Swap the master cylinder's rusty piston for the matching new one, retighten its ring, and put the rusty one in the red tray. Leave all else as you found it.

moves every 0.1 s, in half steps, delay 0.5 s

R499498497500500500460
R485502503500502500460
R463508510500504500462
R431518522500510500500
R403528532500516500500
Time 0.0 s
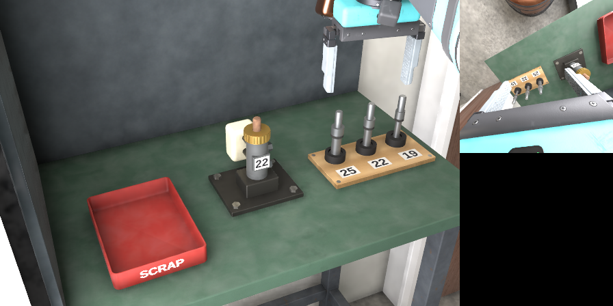C534 R547600432500600500401500485110

R383540537500522500500
R374548542500524500500
R375556540502526501500
R377564539502526501500
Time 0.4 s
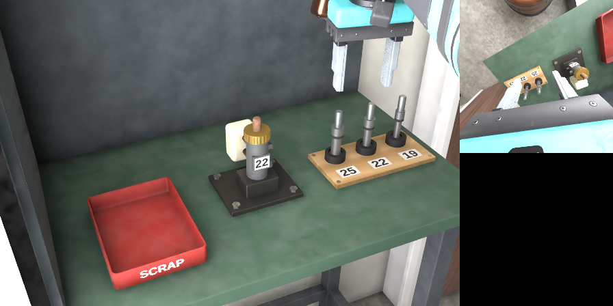C534 R544601433500600500401500486064

R391574535502524501500
R410582529501520503500
R438578519501514503500
R465566511
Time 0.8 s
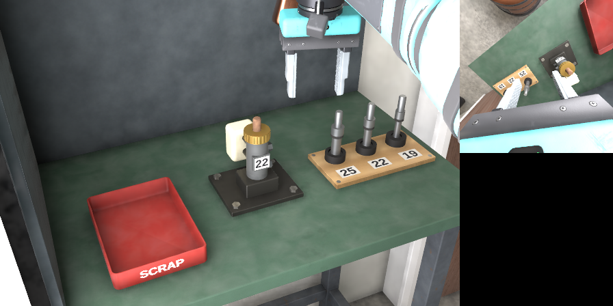C534 R527607439501600499400501497064

R486550504
R498540499
R501528498
R501516498500500500500
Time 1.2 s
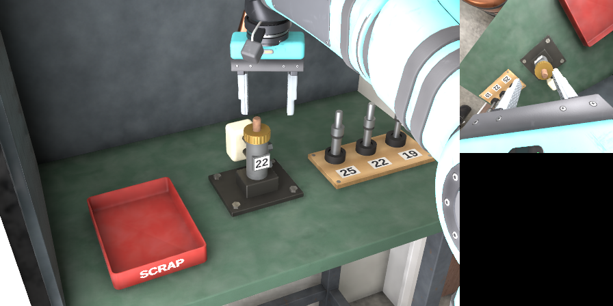C534 R508621445500600500401500511064

R501506498
hold
hold
hold
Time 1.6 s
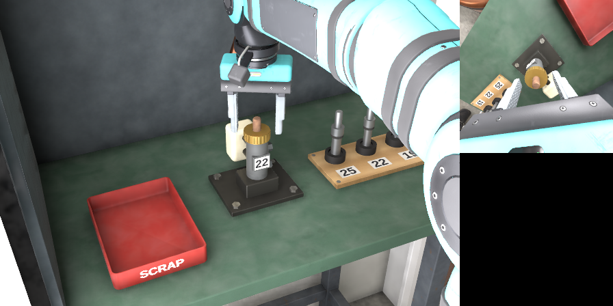C534 R507628446500600500401500512064

hold
hold
R502496496
hold
hold
R501496498
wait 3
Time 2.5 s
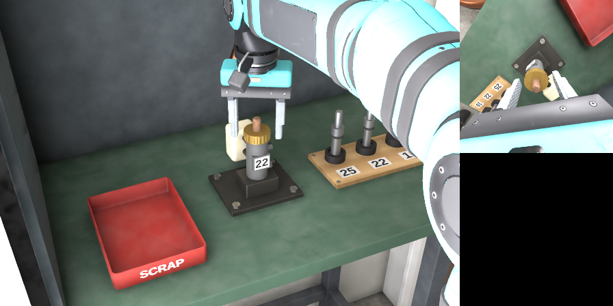C534 R507630446500600500401500512064

R500500500
R500500500500500500460
R500500500500500500460
R501500498500500500460
R501498498500500500460
R501498498500492500490
R501498498500454500490
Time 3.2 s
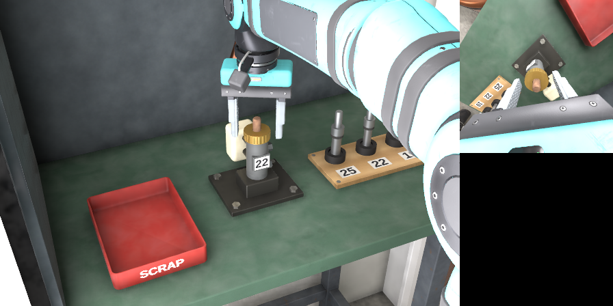C534 R507629446500600500401500512064

R501498498500410500490
R501498498500372500500
R501498498500356500500
R501498498500350500500
R501498498500350500500
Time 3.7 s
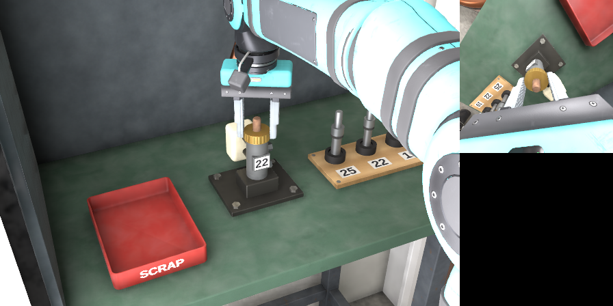C534 R507630446500600500401500512044

R501498498500350500500
R501498498500350500500
R501498498500350500500
R501498498500350500500
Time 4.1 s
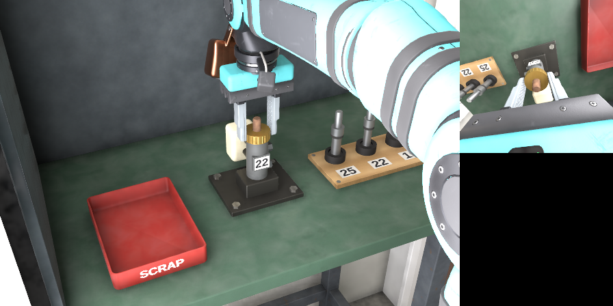C534 R507630446500600500410500456044

R501498498500352500500
R501498498500352500500
R501498498500350500500
R501498498500350500500
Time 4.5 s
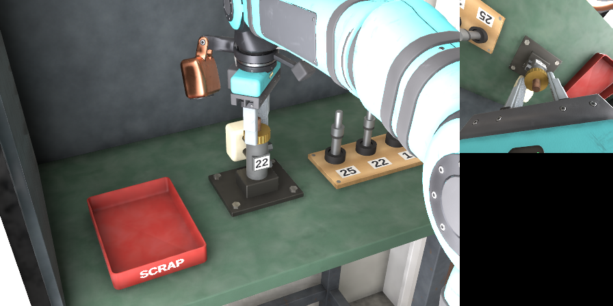C534 R507630446500600500472500404044

R501498498500350500500
R500498500500358500500
R500498500500396500500
hold
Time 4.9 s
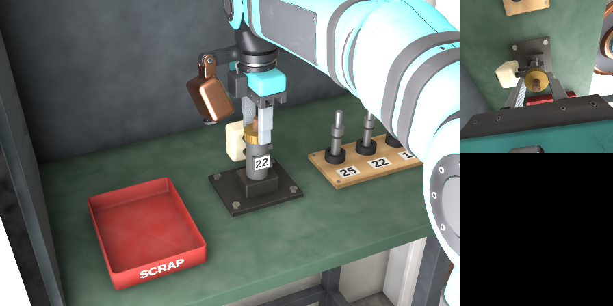C534 R507629446500600500552500415044

hold
hold
hold
hold
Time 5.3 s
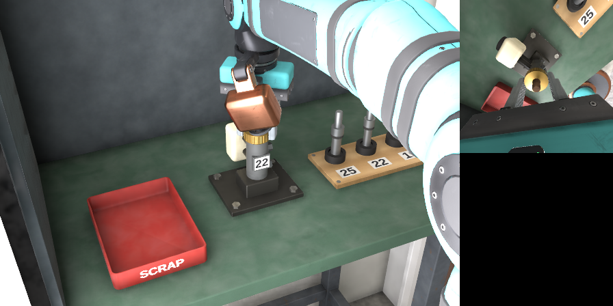C534 R507629446500600500598500481044

R500498500500544500511
R500498500500590500500
R501498498500628500500
R502498496500642500500
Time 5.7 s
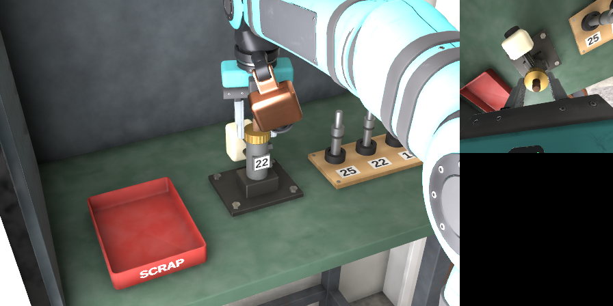C534 R507629446500600500600500506044

R502498496500646500500
R501498498500646500500
R501498498500646500500
R501498498502646501500
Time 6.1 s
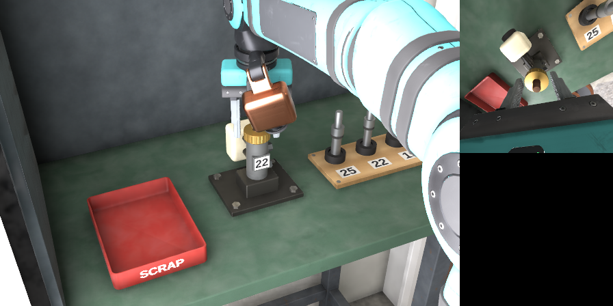C534 R506630446500600499599500489055

R501498498503646499500
R501498498501648498500
R501496498500646500500
R501496498500646500500
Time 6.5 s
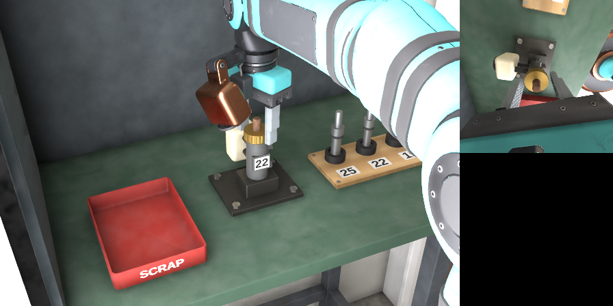C534 R507630446500600499561500421055

R501496498502646501500
R501498498502646501500
R501498498502646501500
R501498498500646500500
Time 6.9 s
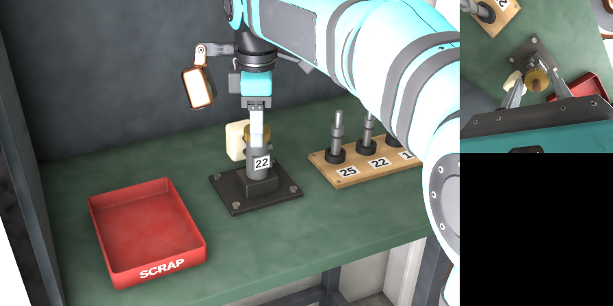C534 R507630446500600500485500401055

R501498498500646500500
R501498498500646500500
R501498498500646500500
R501498498500646500500
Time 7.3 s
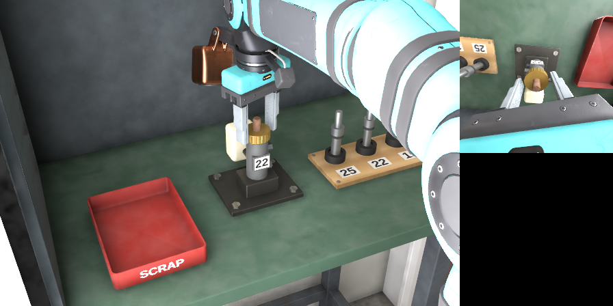C534 R507629446500600500418500443055

R501498498500646500500
R501498498501646498500
R501496498498646499500
R501496498498646499500
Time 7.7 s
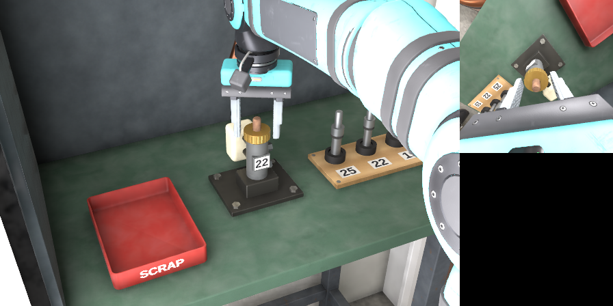C534 R507630446500600500402500521055

R501496498500646500500
R501498498500646500500
R501498498500646500500
R501498498500648500500
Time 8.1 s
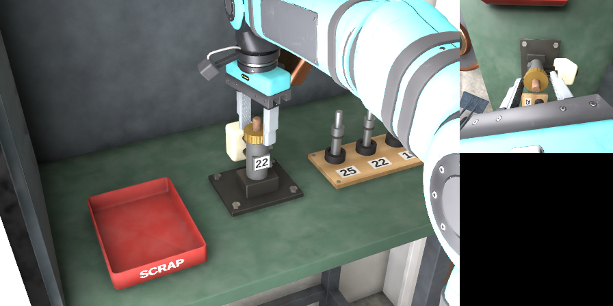C534 R507630446499600500448500585055

R501498498500626500460
R501498498500584500460
R501498498500540500460
R501498498500514500490
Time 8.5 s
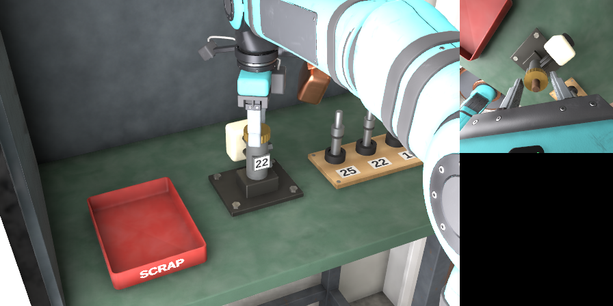C534 R507629446500600500526500596055

R501498498500482500490
R501498498500438500490
R501498498500394500500
R501498498500368500500
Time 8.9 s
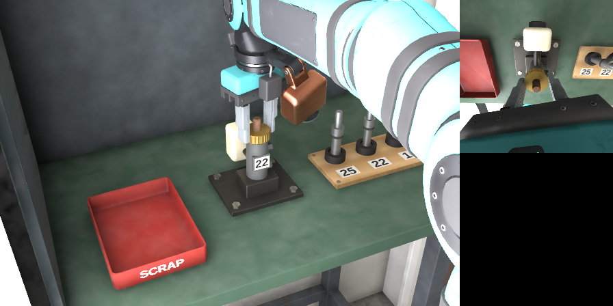C534 R507630446500600500583500555044

R501498498500358500500
R501498498500356500500
R501498498500354500500
R501498498500354500500
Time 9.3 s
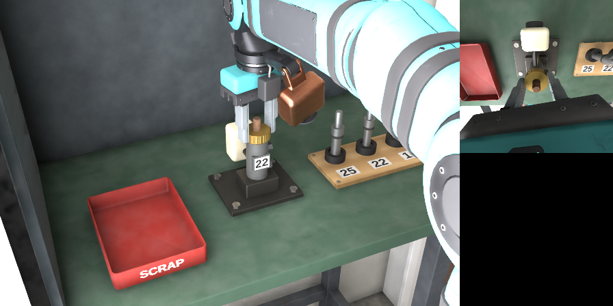C534 R507630446500600500581500559044

R501498498500354500500
R501498498500354500500
R501498498500354500500
R501498498500352500500
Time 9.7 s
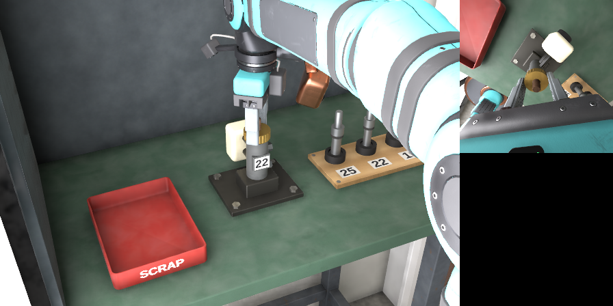C534 R507630446500600500519500598044

R500498500500352500500
R500498500500354500500
R500498500500354500500
R500498500500354500500
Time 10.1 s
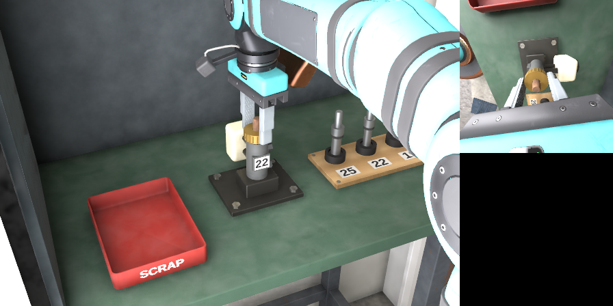C534 R507629446500600500442500581044

R500498500500354500500
R500498500502354501500
R500498500502354501500
R500498500502354501500
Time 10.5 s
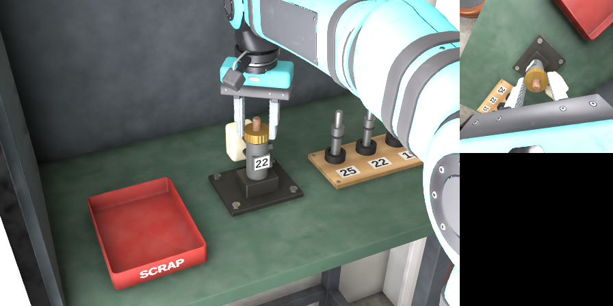C534 R507629446500600500401500513044

R500498500500354500500
R500498500500354500500
R500498500500352500500
R500498500500352500500
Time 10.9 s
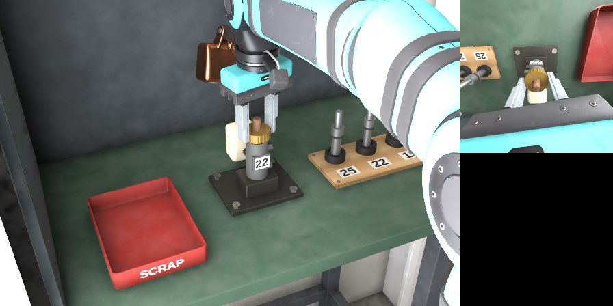C534 R507629446500600500429500430044

R500498500500354500500
R500498500500354500500
R501498498500354500500
R501498498500354500500
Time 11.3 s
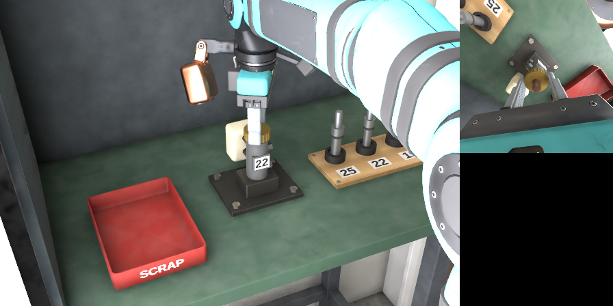C534 R507629446500600500492500400044

R501498498500356500500
R501498498500390500500
R501498498500434500500
hold
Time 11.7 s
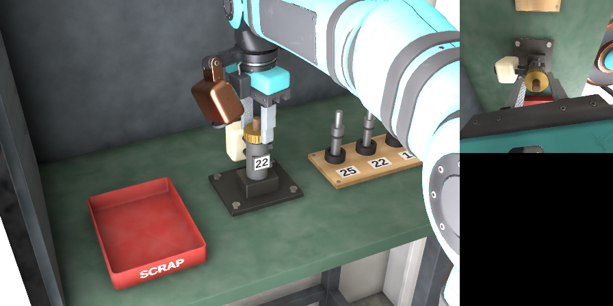C534 R507629446500600500567500426044

hold
hold
hold
R501498498500544500511
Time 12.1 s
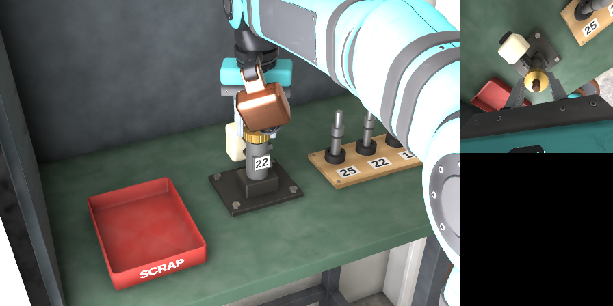C534 R507629446500600500600500494044

R501498498500590500500
R501498498500628500500
R501498498500642500500
R501496498502646501500
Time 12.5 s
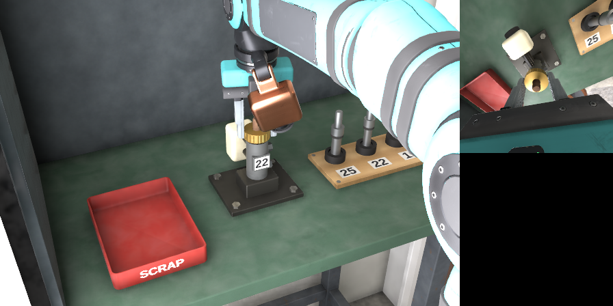C534 R507629446500600500600500506044

R501496498502646501500
R501496498502646501500
R501498498500646500500
R501498498500646500500
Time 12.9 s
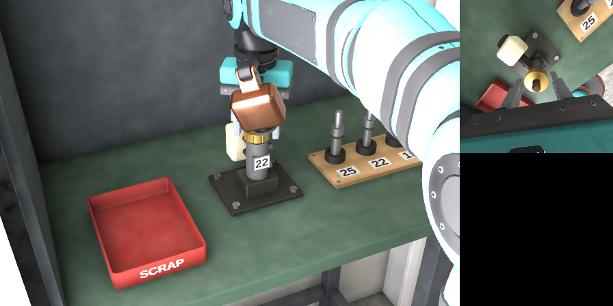C534 R507629446500600500595500470055

R501498498500646500500
R501498498502646501500
R501498498502646501500
R501498498502646501500
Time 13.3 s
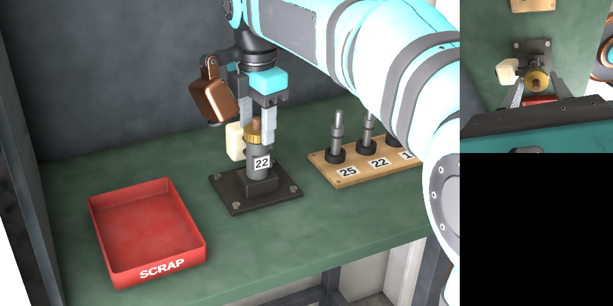C534 R507629446500600500544500410055

R501498498502646501500
R501498498500646500500
R501498498500646500500
R501498498500646500500
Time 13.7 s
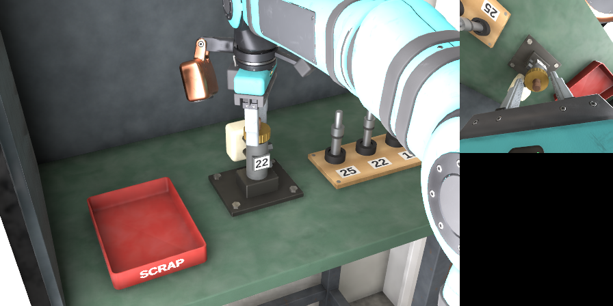C534 R507629446500600500456500410055

R501498498500646500500
R501496498501646498500
R501496498501646498500
R501496498501646498500
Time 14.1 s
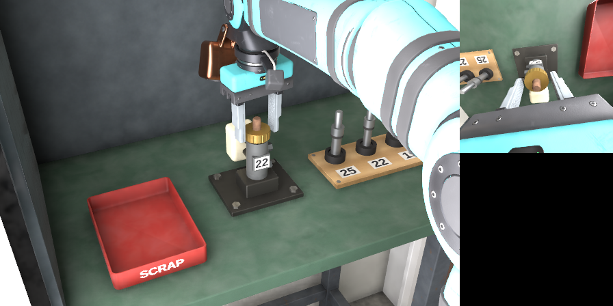C534 R507629446500600500408500461055

R501498498500646500500
R501498498500646500500
R501498498500646500500
R501498498500646500500
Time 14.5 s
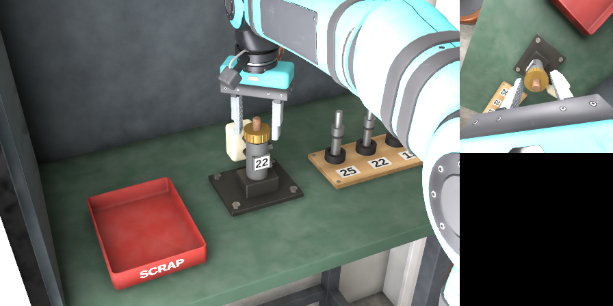C534 R507629446500600500409500540055

R499498497500646500500
R501498498500646500500
R501498498500646500500
R501498498500626500460
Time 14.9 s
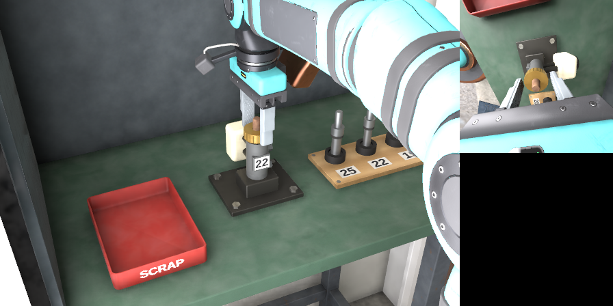C534 R507629446500600500466500594055

R501498498500584500460
R501496498500542500460
R501496498500514500490
R501496498500482500490
